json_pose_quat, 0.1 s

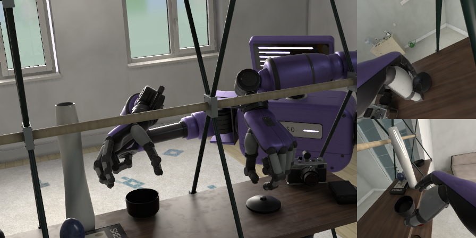R 915 -362 103, 54 54 -65, 71 -71 0, 136, tips 27 0 218, 41 163 220, 11 163 219, -17 70 116, -38 69 104. L 803 36 66, 9 -8 -99, -60 -80 1, 16, tips 29 -52 195, 30 -112 198, 11 -76 130, -17 -70 116, -37 -69 105. Camera 2159 404 742, -86 -41 -30, -41 91 -6
{"right": {"position": [0.915, -0.362, 0.103], "rotation": [0.161, -0.839, -0.347, -0.387], "gripper": 0.136, "thumb": [0.027, 0.000, 0.218], "index": [0.041, 0.163, 0.220], "middle": [0.011, 0.163, 0.219], "ring": [-0.017, 0.070, 0.116], "little": [-0.038, 0.069, 0.104]}, "left": {"position": [0.803, 0.036, 0.066], "rotation": [0.023, 0.948, -0.314, 0.056], "gripper": 0.016, "thumb": [0.029, -0.052, 0.195], "index": [0.030, -0.112, 0.198], "middle": [0.011, -0.076, 0.130], "ring": [-0.017, -0.070, 0.116], "little": [-0.037, -0.069, 0.105]}}

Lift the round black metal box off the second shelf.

{"right": {"position": [0.918, -0.361, 0.102], "rotation": [0.160, -0.838, -0.346, -0.390], "ring": [-0.017, 0.071, 0.115], "little": [-0.037, 0.069, 0.104]}, "left": {"position": [0.808, 0.043, 0.061], "rotation": [0.019, 0.948, -0.310, 0.065], "ring": [-0.018, -0.071, 0.115]}}
